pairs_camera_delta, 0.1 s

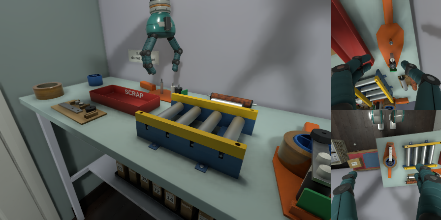R 219 -131 92, 0 91 42, -79 -25 55, 126, tips 0 -75 146, 12 74 147, -12 74 147. L -6 -132 490, 5 95 32, 86 -21 47, 67, tips 0 43 146, 12 -41 147, -12 -41 147. Base. Camera 188, 0 -91 -42

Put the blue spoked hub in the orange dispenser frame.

R: position x=+0 y=+0 z=+0 | L: position x=-45 y=-12 z=+23 rotation rx=+4.0 ry=+0.1 rz=+2.2 grip=+4 thumb thumb_x=+0 thumb_y=+2 thumb_z=+0 index index_x=+0 index_y=-2 index_z=+0 middle middle_x=+0 middle_y=-2 middle_z=+0 | base forward=+0 left=+0 turn_left=+0.0
